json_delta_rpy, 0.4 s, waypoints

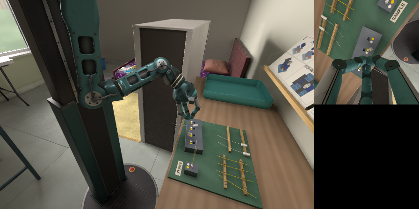R 314 222 180, 30 8 -95, -92 -24 -31, 0, tips 0 -8 152, 5 3 151, -5 3 151. Base. Camera 485 -271 572, -47 68 -55, 82 58 2

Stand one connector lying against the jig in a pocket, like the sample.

{"arm": {"position": {"x": 6.9, "y": 0.3, "z": -0.1}, "rotation": {"roll": -0.9, "pitch": 0.3, "yaw": -12.1}, "thumb": {"thumb_x": 0.0, "thumb_y": 6.9, "thumb_z": -4.0}, "index": {"index_x": -8.4, "index_y": -4.1, "index_z": -5.1}, "middle": {"middle_x": 7.9, "middle_y": -3.9, "middle_z": -4.7}}, "base": {"forward": 0.1, "left": 0.0, "turn_left": 0.0}}
